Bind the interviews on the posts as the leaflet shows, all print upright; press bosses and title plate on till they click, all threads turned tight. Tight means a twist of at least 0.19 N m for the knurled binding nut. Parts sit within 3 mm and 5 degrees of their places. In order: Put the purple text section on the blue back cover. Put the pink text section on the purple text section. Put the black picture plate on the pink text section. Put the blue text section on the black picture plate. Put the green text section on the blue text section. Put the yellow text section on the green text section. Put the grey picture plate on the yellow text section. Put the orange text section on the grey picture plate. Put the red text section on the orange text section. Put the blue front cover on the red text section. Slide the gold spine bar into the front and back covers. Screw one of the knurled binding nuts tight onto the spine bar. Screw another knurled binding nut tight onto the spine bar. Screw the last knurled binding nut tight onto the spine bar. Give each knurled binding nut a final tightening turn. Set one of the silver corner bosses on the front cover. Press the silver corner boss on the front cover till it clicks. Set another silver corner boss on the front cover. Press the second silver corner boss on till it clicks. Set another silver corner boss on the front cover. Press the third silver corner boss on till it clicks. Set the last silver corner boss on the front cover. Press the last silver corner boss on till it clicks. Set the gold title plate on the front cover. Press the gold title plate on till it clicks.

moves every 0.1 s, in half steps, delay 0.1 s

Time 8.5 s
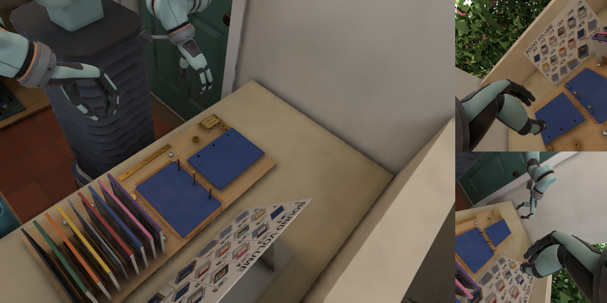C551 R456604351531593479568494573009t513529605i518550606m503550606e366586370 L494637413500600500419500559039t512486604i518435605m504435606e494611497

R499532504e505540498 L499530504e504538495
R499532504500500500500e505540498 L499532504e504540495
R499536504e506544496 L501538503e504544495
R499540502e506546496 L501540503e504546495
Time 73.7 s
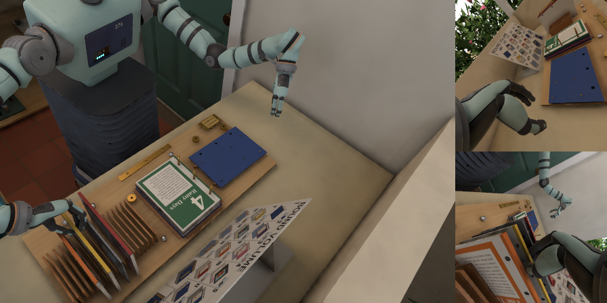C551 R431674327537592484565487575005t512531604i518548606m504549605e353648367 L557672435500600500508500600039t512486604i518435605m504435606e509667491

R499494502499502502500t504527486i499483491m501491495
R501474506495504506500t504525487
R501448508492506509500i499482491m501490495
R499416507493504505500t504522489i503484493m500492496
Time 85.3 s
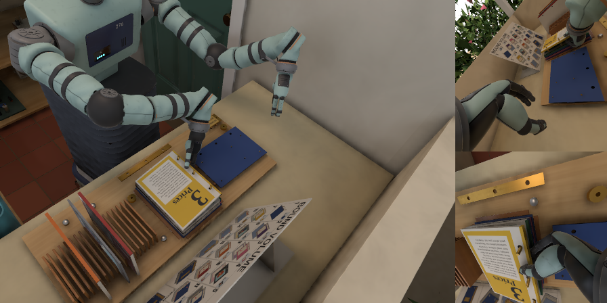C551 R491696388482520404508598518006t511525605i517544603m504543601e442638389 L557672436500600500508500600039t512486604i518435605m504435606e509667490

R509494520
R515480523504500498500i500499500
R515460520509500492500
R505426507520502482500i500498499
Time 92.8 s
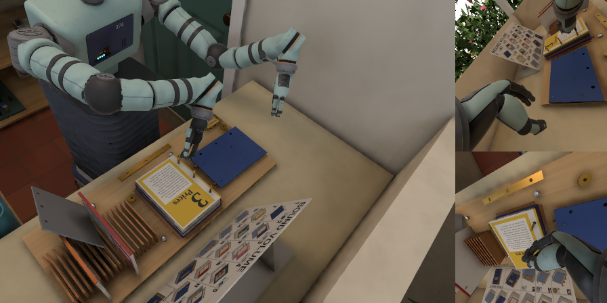C551 R490679387469508405510599505000t512545601i520541603m503542606e442628391 L558672436500600500508500600039t512486604i518435605m504435606e510667491

R502536507t497492503m500498499
R497518500i501502501
R496504499501500498500t497492502i501502501
Rm501499499
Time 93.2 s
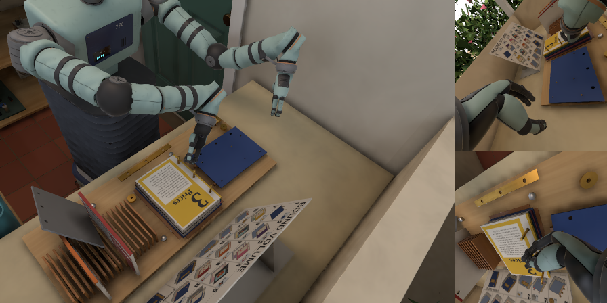C551 R491686388469505405508600503000t512544601i520540603m502542606e446634396 L557672435500600500508500600039t512486604i518435605m504435606e510667491

hold
Ri501502501
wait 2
Rt496492502i501502501
hold
R496498499i502502501
hold
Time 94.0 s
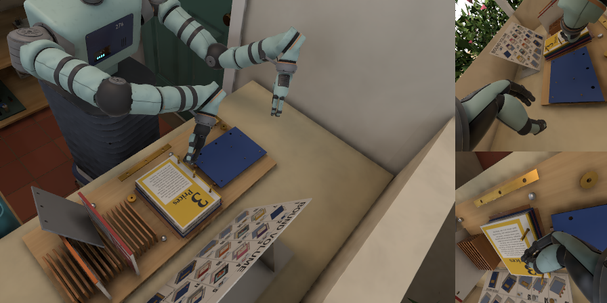C551 R491686388469505405508600503000t512543601i521540604m503542605e446634395 L557672436500600500508500600039t512486604i518435605m504435606e510667491

hold
hold
R497492500 L496492502
R496478502e501474511 L495478503e509478518
R494462501e499450523 L495460503498500499500e511456530
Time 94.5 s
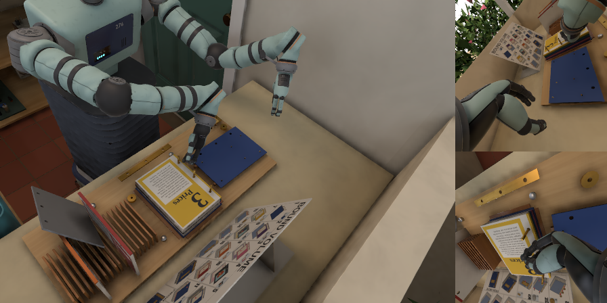C551 R491686388469505405508600503000t512542601i522542604m503541605e446634395 L557672435500600500508500600040t512486604i518435605m504435606e510666491

R496448502498500499500i500501500e496442527 L493448505e507436529
R495444503e494446526 L492442504e505428525
R496448502i499500500e493454521 L495448503e502430520
R497456500e493464518 L497456500e499434514
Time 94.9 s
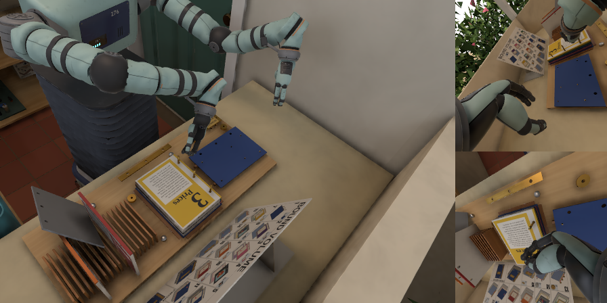C551 R491674388469504405508600502000t512542601i522542604m503541605e445620400 L557660436501600499508500600040t512486604i518435605m504435606e512654497

R498460499e494470516 L498462499e495438512
R498460499e494470516 L497460500e495438509
R497460500e494472516 L496460502e494438508
R497458500e493472515 L496458502e493434505
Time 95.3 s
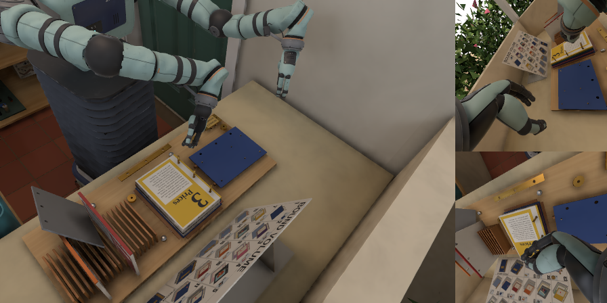C551 R491665388469505405508600502000t512542601i522542604m503541605e443611404 L557652436500600500508500600040t512486604i518435605m504435606e511641500

R497462500e496474515 L497460500500500500500e492432504
R497472500e496482515 L497470500e493438502
R497486500e497496510 Le495458503
R497496500502500501500 L497498500500500500500
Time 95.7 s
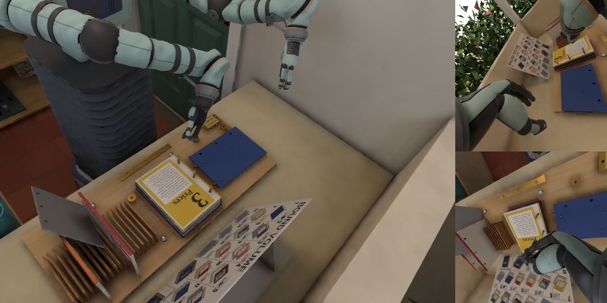C551 R491658388469505405508600502000t512542601i522542604m503541605e442604407 L557644436500600500508500600040t512486604i518435605m504435606e509627502

hold
hold
hold
hold
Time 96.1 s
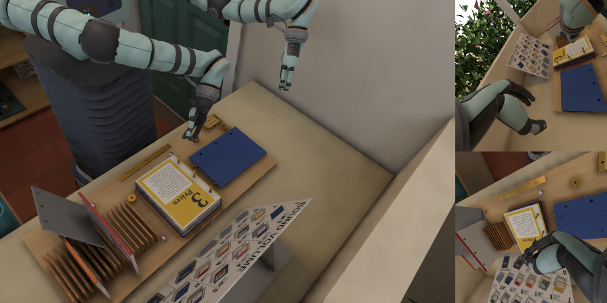C551 R491659388469505405507600503000t512542601i522542604m503541605e442605408 L558645436500600500508500600040t512486604i518435605m504435606e509625502

Re501518496
Re493540486
Re490554484
Re489558488
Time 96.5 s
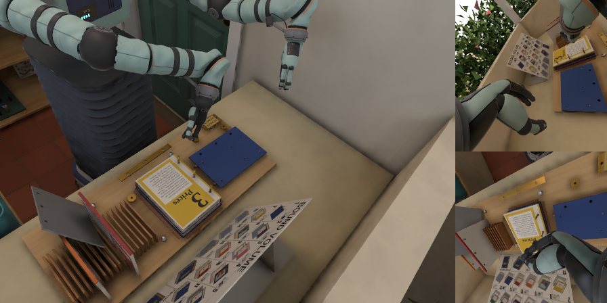C551 R491659388469505405507600503000t512542601i522542604m503541605e441608406 L557645436500600500508500600040t512486604i518435605m504435606e509626502

Re489562494
Re490562502
R491496498500498497500t496493502e485554496
R476492488505496488500t496489503i500503501m499505501e470530465
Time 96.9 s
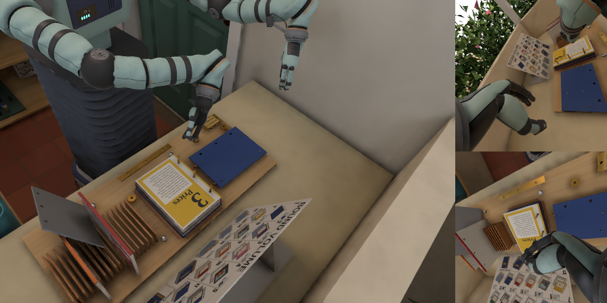C551 R491659388469506405508600504000t512542601i522542604m503541605e438621404 L558645436500600500508500600040t512486604i518435605m504435606e509626502

R454488475513496477500t496482503i500510501m499512501e445512429
R429482457524494465500t496479503i501514501m499516502e406516400
R412478446531492456500t498485501i500512500m500511500e372534394
R402476440535492451500t501493501i499507500e351548414
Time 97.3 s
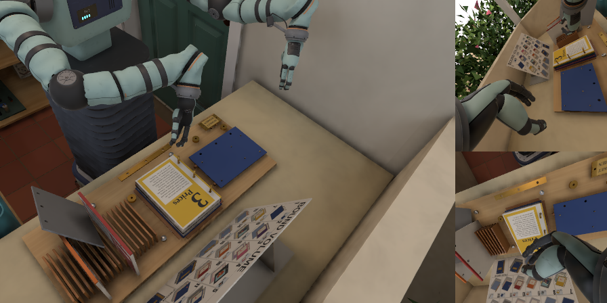C551 R480657381477525406528594518015t509525604i522552605m502553606e425625389 L558645436500600500508500600040t512486604i518435605m504435606e509626502

R400476439535492451500t502498500i498502500e340552436
R400476439534492450500t502500500e330550458
R400480439534492450500i498500500e323544479
R400480439534490450500t501501500e321538503
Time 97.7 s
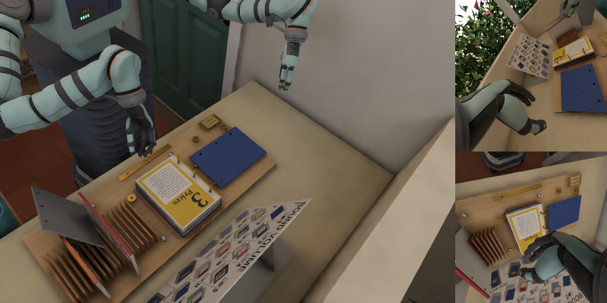C551 R460654368499555416558568545022t510522604i520556605m503556606e389636373 L557645435500600500508500600040t512486604i518435605m504435606e509626502

R398482442534490450500t501501500e328542529
R391486447531490450500i499500500m501500500e343552555
R386492453529490452500e368562575
R384498459530492455500t502501500i499499500e399562585
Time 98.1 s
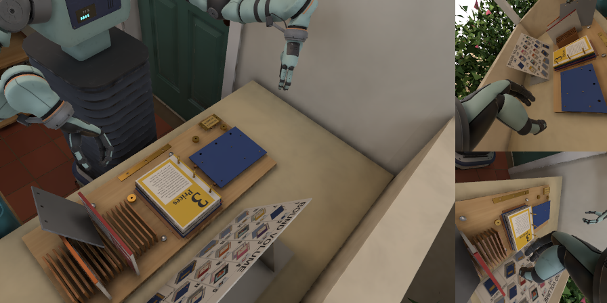C551 R438652356530569434572529563021t511522604i519556605m503556606e351646379 L557645435500600500508500600040t512486604i518435605m504435606e509626502

R383502463528494456500e424556585
R383506466528494456500e445548576
R389514468527492458500e463536563
R402530474525494464500e479530550
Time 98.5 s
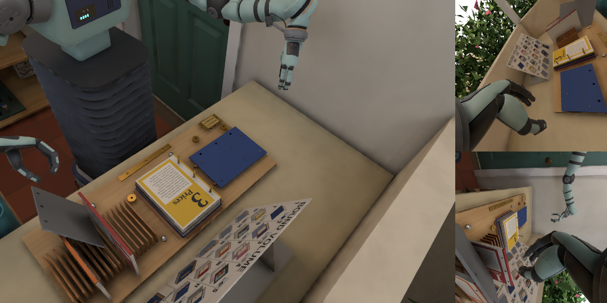C551 R413653348557567453571489570020t513523604i518555605m504556606e332658397 L557645436500600500508500600040t512486604i518435605m504435606e509625502

R422546482520496470500
R451560491513496477500
R478562498509498486500
R502548501
